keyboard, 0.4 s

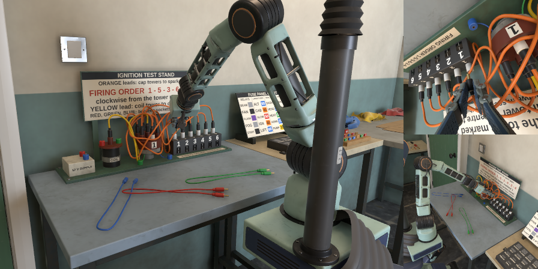R -91 241 1202, -22 55 80, -96 1 -26, 13. Base. Camera 387, 0 23 97, 100 -2 0

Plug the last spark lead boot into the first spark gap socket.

> a8 w25 x13
